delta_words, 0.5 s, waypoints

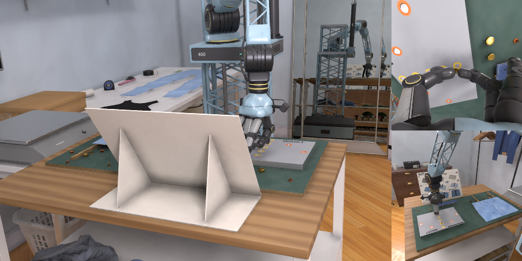R 164 464 1306, -4 100 -5, -66 -6 -75, 5, tips 0 -16 158, 30 115 165, 0 12 160, -30 115 164. Base. Camera 520, -2 29 96, 100 7 0

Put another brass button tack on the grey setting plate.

R down 4 near 2 tipaway 0 close 4t500501499i500500500m500497499r500500500 B500500500
